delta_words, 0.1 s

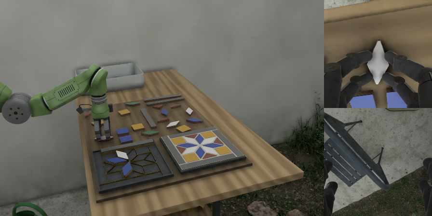R -485 493 436, 0 100 0, 35 0 94, 126, tips 18 -74 147, 18 74 147, -18 74 147, -18 -74 147. L -265 596 1078, 0 100 0, -12 0 99, 16, tips 19 16 147, 18 -16 147, -18 -15 147, -18 15 147. Base. Camera 630, -2 41 91, 100 5 0

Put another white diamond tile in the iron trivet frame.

R right 0 L down 1 close 16t500494498i500510496m500508497r500491496 B500500500
